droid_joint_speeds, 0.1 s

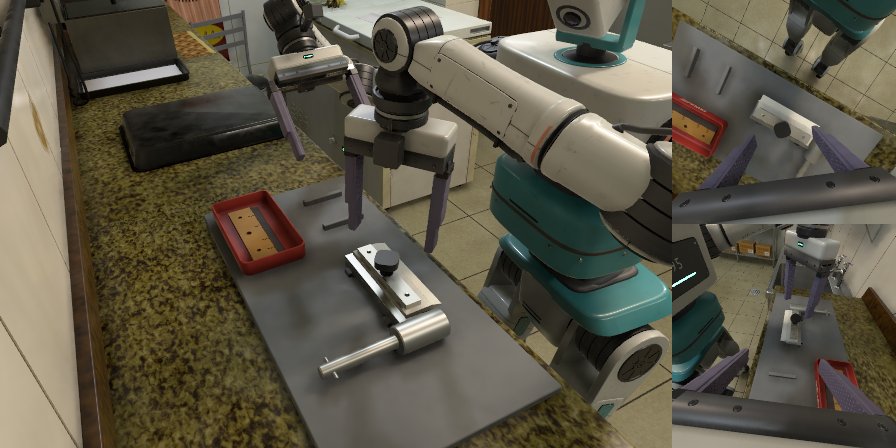R joints 68 43 -30 96 -66 101 -38, 437 -135 161, -9 74 -67, 99 11 -1, 128. L joints 110 27 -83 94 -71 102 -66, 437 90 127, 3 -4 -100, -69 72 -5, 101. Torso joints 380. Base. Camera 683 609 543, -25 -78 -58, -94 33 -5

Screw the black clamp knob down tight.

[-0.01, 0.01, 0.01, -0.01, 0.00, 0.00, -0.02, 0.00, 0.02, 0.67, 0.29, 0.82, -0.07, -0.39, 0.20, 0.00, 0.000, 0.000, 0.000, 0.00]
